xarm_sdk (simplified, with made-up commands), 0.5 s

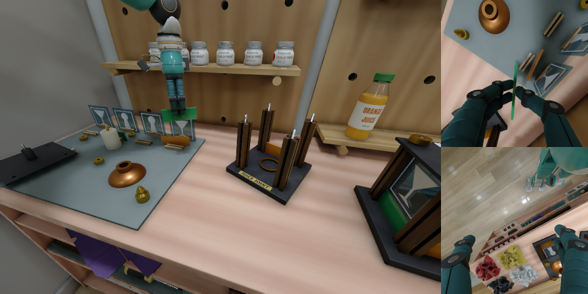R 269 -326 386, 0 0 -100, 0 100 0, 126, tips 0 -75 146, 12 74 147, -12 74 147. L 412 477 159, -5 -6 -100, 50 86 -8, 0, tips 0 8 145, 12 -8 147, -12 -8 146. Base. Head 45 32. Camera 171 63 317, 60 60 -53, 71 -71 0
right.set_servo_cartesian([269.5, -326.4, 386.1, 180.0, 0.0, -179.9])
right.set_gripper_position(850)
right.move_thumb(0.0, -74.9, 145.6)
right.move_index(11.5, 73.6, 146.7)
right.move_middle(-11.5, 73.6, 146.7)
left.set_servo_cartesian([411.5, 477.1, 158.8, -175.5, -0.4, 149.5])
left.set_gripper_position(0)
left.move_thumb(0.0, 8.1, 145.3)
left.move_index(11.5, -7.7, 146.6)
left.move_middle(-11.5, -8.1, 146.2)
base.move(0.0, 0.0, 0.0)
head.move(45.0, 32.0)

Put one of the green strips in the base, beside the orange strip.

right.set_servo_cartesian([269.5, -326.5, 386.1, 179.9, 0.0, -179.9])
left.set_servo_cartesian([475.0, 379.3, 204.5, -175.4, -0.5, 166.2])
left.move_thumb(0.0, -7.1, 137.7)
left.move_index(11.5, 4.2, 141.1)
left.move_middle(-11.5, 3.6, 140.7)
base.move(-0.1, 0.1, 0.0)
head.move(44.8, 32.0)
